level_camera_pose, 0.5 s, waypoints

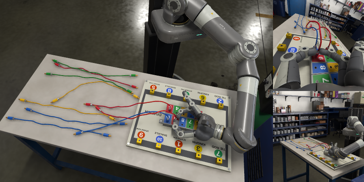R 175 840 423, -87 22 45, 40 -24 88, 6, tips 0 -17 159, 30 119 162, 0 12 160, -30 125 157. Base. Camera 919, 0 83 56, 100 0 0
R544710356413522545540476588006t500500500i500500500m500500500r500500500 B500500500

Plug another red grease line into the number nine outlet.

R544712356413522545540476588000t500509495i500497503m500486493r500491508
